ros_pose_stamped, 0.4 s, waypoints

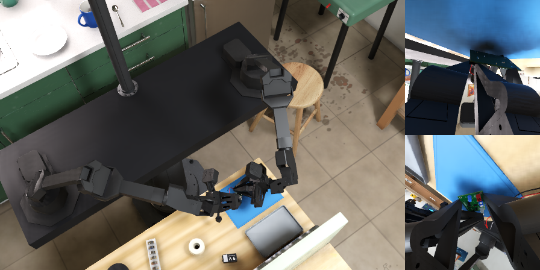R 465 70 26, 7 69 -72, -54 -58 -61, 34. L 432 98 30, -53 -64 -55, 71 -69 13, 5. Camera 821 -232 1362, -42 23 -88, 55 83 -4
right_pose: {position: {x: 0.4649, y: 0.0703, z: 0.0255}, orientation: {x: -0.887, y: 0.274, z: 0.072, w: 0.365}}
right_gripper: {position: 0.0338}
left_pose: {position: {x: 0.4323, y: 0.0981, z: 0.0303}, orientation: {x: 0.824, y: 0.314, z: -0.410, w: 0.233}}
left_gripper: {position: 0.0049}

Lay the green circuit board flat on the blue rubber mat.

right_pose: {position: {x: 0.4650, y: 0.0703, z: 0.0255}, orientation: {x: -0.886, y: 0.275, z: 0.072, w: 0.365}}
right_gripper: {position: 0.0293}
left_pose: {position: {x: 0.4320, y: 0.0974, z: 0.0295}, orientation: {x: 0.850, y: 0.327, z: -0.356, w: 0.209}}
left_gripper: {position: 0.0002}
